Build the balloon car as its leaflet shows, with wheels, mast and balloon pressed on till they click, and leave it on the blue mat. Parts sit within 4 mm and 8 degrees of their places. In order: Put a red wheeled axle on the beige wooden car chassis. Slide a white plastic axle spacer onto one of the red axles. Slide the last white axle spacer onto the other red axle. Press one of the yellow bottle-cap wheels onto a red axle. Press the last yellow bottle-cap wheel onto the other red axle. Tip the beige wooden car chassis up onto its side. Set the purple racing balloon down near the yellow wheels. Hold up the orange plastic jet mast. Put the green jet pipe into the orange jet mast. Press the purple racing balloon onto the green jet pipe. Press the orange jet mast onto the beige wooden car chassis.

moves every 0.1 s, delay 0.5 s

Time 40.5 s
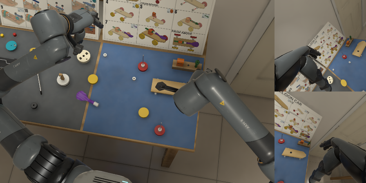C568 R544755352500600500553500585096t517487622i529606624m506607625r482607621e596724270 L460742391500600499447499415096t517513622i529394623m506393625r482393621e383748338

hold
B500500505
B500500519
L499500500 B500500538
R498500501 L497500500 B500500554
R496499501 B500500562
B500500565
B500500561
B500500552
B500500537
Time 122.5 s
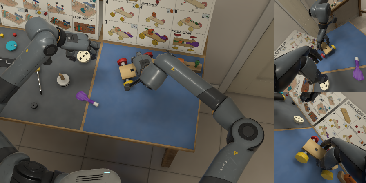C568 R502810390501600501473499596051t516536623i529603623m506603624r487540567e577744312 L450785395501600501403501477050t517486624i527420624m506420625r487460567e375766325

R500502500
R500502499
R500503499
R500502500
R500502500
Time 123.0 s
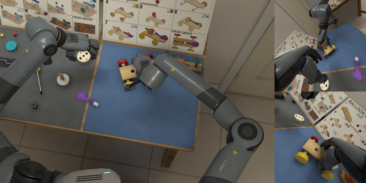C568 R503812390502600500473500596051t516536623i529603623m506603624r487540567e577745312 L450785395501600501403501477050t517486624i527420624m506420625r487460567e375766325

hold
R500502500
R500502500
R500502500
R500503499
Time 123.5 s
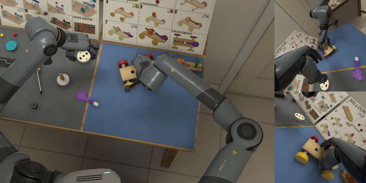C568 R503813390502600500473500596051t516536623i529603623m506603624r487540567e577745312 L450785395501600501403501477050t517486624i527420624m506420625r487460567e375766325

R500500500
hold
hold
hold
hold
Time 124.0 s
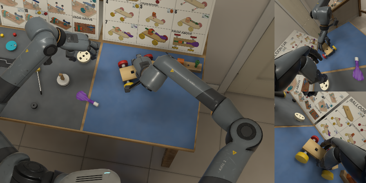C568 R503814390502600501473500596051t516536623i529603623m506603624r487540567e577746312 L450785395501600501403501477050t517486624i527420624m506420625r487460567e375766325

hold
Rt502499499i500502500m500505500
R500500499t506484501m500506500
Rt507482501m500507499
R500500500t506480501i500502500
Rt498484499i500503499m500499500
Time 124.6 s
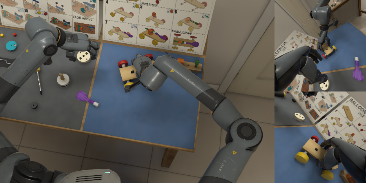C568 R503814390502600501473500596051t516536623i529603623m506603624r487540567e577746312 L450785395501600501403501477050t517486624i527420624m506420625r487460567e375766325

Rt495493499i500502500m500497501
Rt494498499i500499500
Rt497501500i500497501
Ri500499501
Rt499500501i500496502
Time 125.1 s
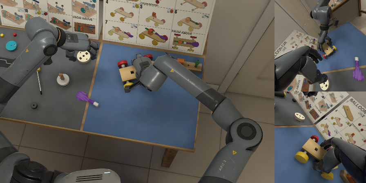C568 R503814390502600501473500596073t523519624i529606623m506610623r487540567e577746312 L450785395501600501403501477050t517486624i527420624m506420625r487460567e375766325

Ri500497501
Ri500501500
hold
hold
Ri500502499
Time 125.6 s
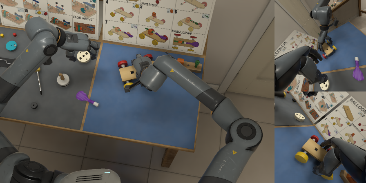C568 R503814390502600501473500596078t518512623i529606623m506607624r487540567e577746312 L450785395501600501403501477050t517486624i527420624m506420625r487460567e375766325

hold
hold
hold
hold
hold
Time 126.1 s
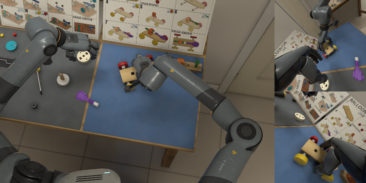C568 R503814390502600501473500596078t517512624i529605624m506607624r487540567e577746312 L450785395501600501403501477050t517486624i527420624m506420625r487460567e375766325

hold
hold
hold
hold
R500496500
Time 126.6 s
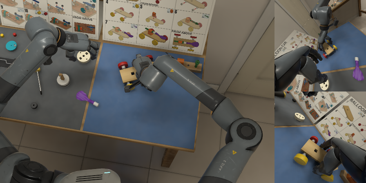C568 R503814390502600501473500596076t517512624i529602625m506607624r487540567e577746312 L450785395501600501403501477050t517486624i527420624m506420625r487460567e375766325

R500492500
R500485500
R500480499
R500479499
R500481500
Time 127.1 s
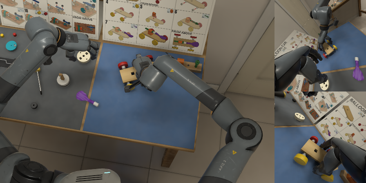C568 R503814390502600501473500596076t517512624i529602625m506607624r487540567e577746312 L450785395501600501403501477050t517486624i527420624m506420625r487460567e375766325

R500486501
R499491500
hold
R500499500
hold
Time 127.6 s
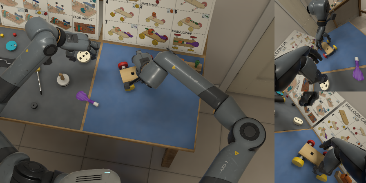C568 R503806390502600501473500596076t517512624i529602625m506607624r487540567e578742312 L450785395501600501403501477050t517486624i527420624m506420625r487460567e375766325

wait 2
Rt500498500m500493501
Rt500490501m500467495
Rt500481500i500503499m500444474
Rt500479498m500448457
Rt500485497m500471461
hold
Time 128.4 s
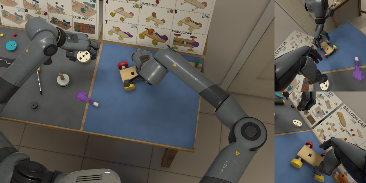C568 R502802390502600501473500596076t517512624i529602625m506607624r487540567e578740312 L450785395501600501403501477050t517486624i527420624m506420625r487460567e375766325

Rm500498493
Rm500500495
R499500499500501500500t501502501i500497501m500500496 Lt500497500i500503500m500503500
R496500497500502501500t500508502i499492501 L501500503499498499500t500495500i500505500m500505500
R492501495500504501500t500511502i499489501 L503500507497496497500m500505500
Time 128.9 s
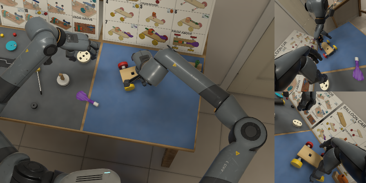C568 R502802390502600501473500596068t517490623i529604624m506545586r487540567e578740312 L450785395501600501403501477050t517486624i527420624m506420625r487460567e375766325

R486503491500508502500t500510501i499490500 L505500511495492494500i500501500m500501500
R479505487501512504500t500510497 L506500515493488492500t501486497i500507499m500507498r500500498
R474506483501517506500t500510493i500494493 L506500517490483489500t500499500i500501500m500501500r500501500
R471506481501522508500t500511488i499491488 L506500519488480486500t501488498i499507499m500507499r500500498
R471506480501525508500t500512486i499489484 L506500519486478485500t500505501i500498501m500498501r500500501
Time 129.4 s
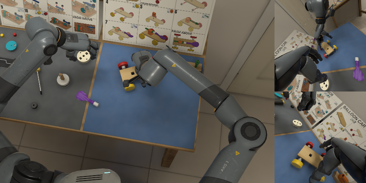C568 R502802390501600501474500597066t517490623i528600625m506544575r487540567e578740312 L450785395502600500403502476045t517484624i526423624m506422625r487460567e376766325

R471507481501526509500t500511490i499490489 L506500519486477484500
R471507481501526509500t500510495i499490495 L506501519486476484500
R471508480500527509500t500508498i499490499 L506502518486476484500i500499500
R471508480500527509500t500504500i499495500 L506502517486476484500
R471508480501526509500t500502500i500497500 L507501517486476484500
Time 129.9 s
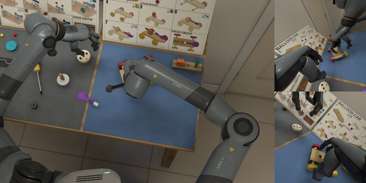C568 R490805382492600502501498600039t517509618i527584620m506544575r487540567e572741316 L454785403521597487414512451031t517476623i526428624m506428624r487460566e379770327

R471509481501523508500i500499500 L507501517487478485500
R472510481501520507500t500501500 L507501516489481487500
R477511484500515505500t500499499i500498499 L507502514491484489500
R482512488500511504500t501505498i500494497m500500498r500501498e476502503 L506502512493488492500
R490512493t500501500i500499500m500500499r500500499 L505501509495492495500
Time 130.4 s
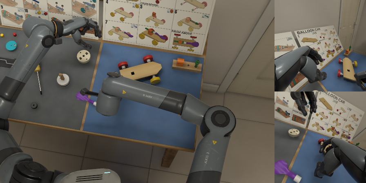C568 R474809371479597510549502587017t517523608i526568609m506544575r487540567e557747322 L459785413556580480449514415037t517480623i526426625m506426625r487460567e381776325

R497510498t501505499i500496499m500500498r500500498 L504500506497495497500
R500506500500500500500t499499501i500503502m500500501r500500501 L502500503
hold
hold
hold
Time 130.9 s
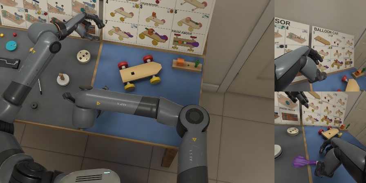C568 R460814363472594520575508566014t517524607i526565608m506544575r487540567e541754325 L463786422578562488482504402037t517480623i526426625m506426625r487460567e384781324

R500506499i500501500
R501511499
R500512499
R500510500
R500508500
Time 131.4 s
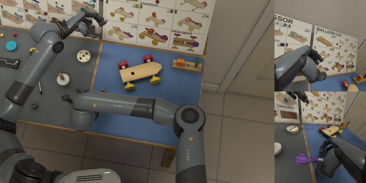C568 R459817362472594520576508565013t517525607i526566609m506544575r487540567e539754325 L464785424580559490486501401037t517480623i526426625m506426625r487460567e386782325

R500505500
R500503500
hold
Rt501500500
hold
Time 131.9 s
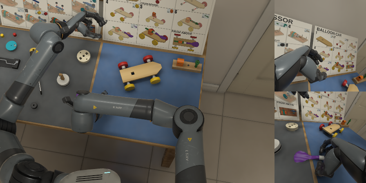C568 R459822362472594520576508565014t517525608i526567609m506544575r487540567e539756325 L464785424580559490486502401037t517480623i526426625m506426625r487460567e385782325

Rt501503500i500498500
R500501499t500505501i500496501
hold
R501501500499500500500t499503500i499496500
R501501500i499495500
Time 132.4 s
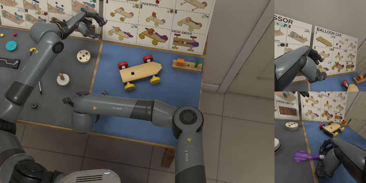C568 R459823362472594521576508565014t517525607i526567608m506544575r487540567e539756325 L464785423580559490486502401037t517480623i526426625m506426625r487460567e385782325

Rt499501500i499495500
Rt500502500i500495500
Ri500495500
Rt500499500i500499500
Rt500501499i500499499m500500499r500500499
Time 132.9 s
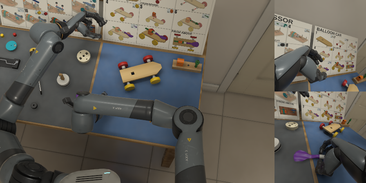C568 R459823362472594520575508565008t518530608i525563609m506544575r487540567e539756325 L464785423580559490486502401037t517480623i526426625m506426625r487460567e385782325

Rt500503499i500498498m500500497r500500497
Rt500503499
Rt500504499i500496499m500500497r500500497
Rm500500497r500500497
Rt500501500i500498500m500500497r500500497
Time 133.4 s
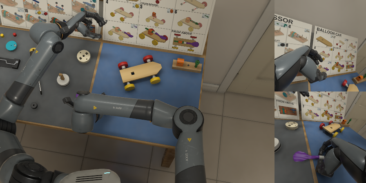C568 R459823362472594520576508565003t518531607i525557609m506544575r487540567e539756325 L464785423580559490486502401037t517480623i526426625m506426625r487460567e385782325

R500499500t500502500m500500497r500500497
R500495500t501505499i500496498m500500497r500501498
R501490499500501500500m500500497r500501498
R505486497500506500500t501504499m500500497r500501498e501489502
R510485495500512500500t501504499i500495498m500500497r500501498e497484503
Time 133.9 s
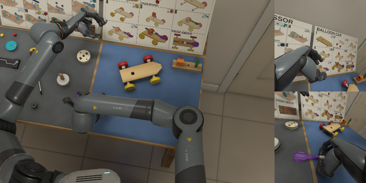C568 R459823362472594520576508565001t517532606i525556608m506544571r487540563e539756325 L464785423580559490486502401037t517480623i526426625m506426625r487460567e385782325

R515487493500520500500m500501498r500501498e495484503
R518490492500527500500t501505498e489481503
R519493491500531499500t501507497i500494497m500501499e485478503
R519494491500532499500t501508497i500493496e483477502
R518495492500532500500t501508497i499492496e485478501 Le500502500
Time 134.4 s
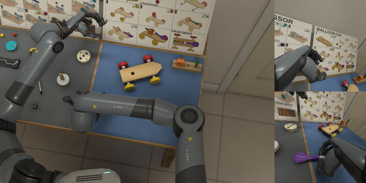C568 R460819361473594521578509562000t517533607i525556608m506544566r487541559e539754325 L464785424580559490486502401037t517480623i526426625m506426625r487460567e385782325

R517495493500533500500t502509496i499491495e485480501
R516496493500534500500t502510496e487483499 L501500500e499502500
R516496493499534500500e489482499
R516497493499533500500i499490494e491485499
R516497494500533500500t503510496e497489499
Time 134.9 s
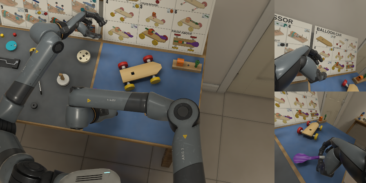C568 R470814358487594532598508518000t517533607i525555609m506545564r486542557e534743327 L464786423580559490486501401037t517480623i526426625m506426625r487460567e386781324

R517498494500533500500e503492499
R518499494499533500500e510499500
R519500494500533500500
R520502494500532500500
R519506494499529500500
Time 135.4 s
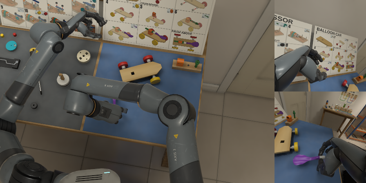C568 R480812354508594534590508457000t516534607i525555609m506545563r486542557e528733326 L464785424580559490486502401037t517480623i526426625m506426625r487460567e385782325

R516510494499526500500
R511513496500521500500
R507514498500515500500t504509496i500491495r500501499
R503513499500509500500t503506498i499494497
R501511500t503505499i500495498
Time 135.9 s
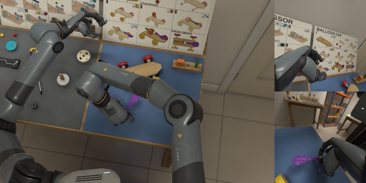C568 R490811350526594524548508413000t516534607i525555609m506545563r486542557e534734326 L464785424580559490486502401037t517480623i526426625m506426625r487460567e385782325

R500506500
hold
hold
hold
R499501500501502498500
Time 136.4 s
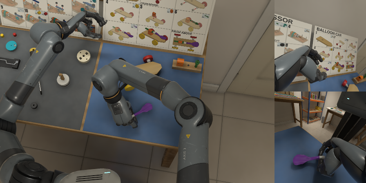C568 R496818348533594512515508401000t516534607i525555609m506545563r486543556e541740326 L464785424580559490486501401037t517480623i526426625m506426625r487460567e385782325

R499501500502504497500
R499502499502504496500
R500502499502504496500
R500502500
R500503500
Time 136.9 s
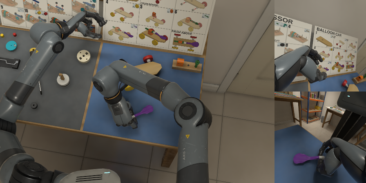C568 R496820348533594513515508401001t517533608i525555609m506545563r486543556e541741326 L464785424580559490486502401037t517480623i526426625m506426625r487460567e385782325

R500503500
R500503500
R500503500
R500502499
R500502499
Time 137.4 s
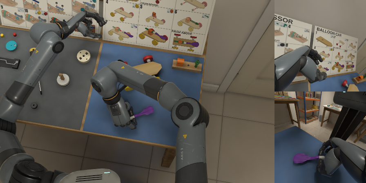C568 R496820348539591513509510401001t517533608i525555609m506545563r486543556e539742326 L464785424580559490486502401037t517480623i526426625m506426625r487460567e385782325

R500502500
R500502500
R500500500t502507497i500494496
hold
hold
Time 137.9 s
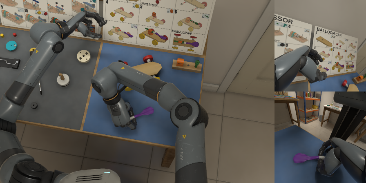C568 R496822348539591513509510401001t517533608i525555609m506545563r486543556e538743326 L464785424580559490486502401037t517480623i526426625m506426625r487460567e385782325

hold
hold
hold
Rt501503499i500497499
Rt500499500i500499500
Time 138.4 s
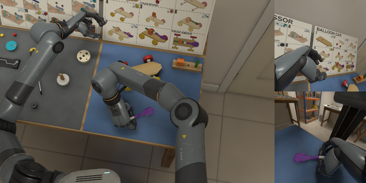C568 R496822348539591513509510401000t517533608i525555609m506545563r486543556e538743326 L464786424580559490486501401037t517480623i526426625m506426625r487460567e385782325

Ri500501500
Rt500498500i500502500
Rt500498500
Rt500497500i500503500
Rt500492501i501510499m500499504r500498504
Rt500493501m500498507r500499505
Rt500497500m500498507r500499505
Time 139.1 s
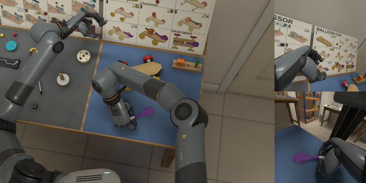C568 R496822348539591513509510401003t517532608i525556610m506545563r486543556e538743326 L464785424580559490486502401037t517480623i526426625m506426625r487460567e385782325

Ri500502500m500500506r500499505
R500497500m500501505r500499505
R500492500r500499504
R502485500499498500500m500500502r500499503
R507479501498496500500
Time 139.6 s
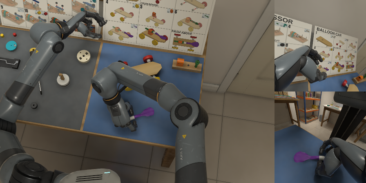C568 R496822348539591513509510401013t517525608i526565609m506544567r487542559e538743326 L464785424580559490486502401037t517480623i526426625m506426625r487460567e385782325

R514478503497490500500
R523481505494483501500e509477498
R528484506491478501500e504468497
R529486506490475500500e501468496
R527487506489473499500e498470495
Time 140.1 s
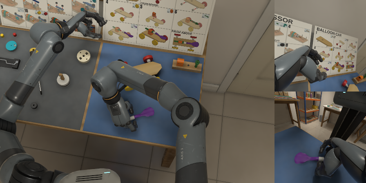C568 R496819348539591513510510401014t517525608i526567609m506544574r487541566e539741326 L464786424580559490486501401037t517480623i526426625m506426625r487460567e385782325

R526488507488473499500e499475495
R524488507488472498500e497476495
R524489506488472497500e496476494
R523490505487472497500e498480494
R521490505486472496500
